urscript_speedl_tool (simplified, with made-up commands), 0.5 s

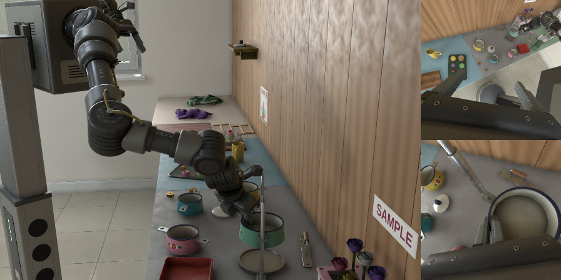R 94 546 1078, 35 82 44, 67 11 -74, 6. L -292 127 1619, 48 78 -40, -56 -8 -83, 110. Base. Camera 659, 0 28 96, 100 2 0

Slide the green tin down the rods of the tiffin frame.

right: speedl(in_tool([-0.063, 0.012, 0.091, 0.00, 0.00, 0.00]), a=5)
right: rq_move(255)
left: speedl(in_tool([0.000, 0.000, 0.000, 0.00, 0.00, 0.00]), a=5)
left: rq_move(0)
set_base([0.000, 0.000, 0.000])
